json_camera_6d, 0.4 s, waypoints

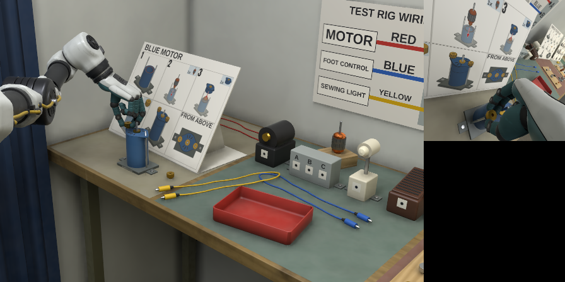R -224 -51 1443, -2 93 38, 100 2 -1, 13, tips 14 31 124, 24 59 125, 6 60 125, -10 40 66, -21 39 59. Base. Camera 1477, 2 -93 -38
{"arm": {"position": [-0.224, -0.051, 1.443], "rotation": [0.014, -0.376, 0.927, 1.000, 0.022, -0.006], "gripper": 0.013, "thumb": [0.014, 0.031, 0.124], "index": [0.024, 0.059, 0.125], "middle": [0.006, 0.060, 0.125], "ring": [-0.010, 0.040, 0.066], "little": [-0.021, 0.039, 0.059]}, "base": [0.000, 0.000, 0.000]}

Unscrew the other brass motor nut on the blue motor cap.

{"arm": {"position": [-0.223, -0.051, 1.442], "rotation": [-0.151, -0.373, 0.916, 0.988, -0.039, 0.147], "gripper": 0.000, "thumb": [0.016, 0.040, 0.122], "index": [0.023, 0.054, 0.124], "middle": [0.006, 0.057, 0.124], "ring": [-0.010, 0.040, 0.061], "little": [-0.020, 0.039, 0.055]}, "base": [0.000, 0.000, 0.000]}
